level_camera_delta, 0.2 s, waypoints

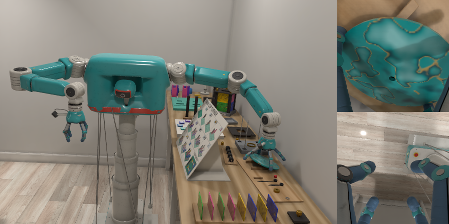R -381 538 1317, 0 100 0, 59 0 81, 67, tips 0 -40 123, 41 0 123, 0 40 123, -40 0 123. L 501 638 1383, 0 100 0, -100 0 -9, 126, tips 0 98 105, 80 0 119, 0 -98 106, -80 0 119. Base. Camera 665, 2 29 96, 100 -6 0

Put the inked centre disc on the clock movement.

R500500500500500500501t500500499i499500500m500500500r500500500 L488496493501500500500t500501499i488500505m500499498r512500505 B500500500
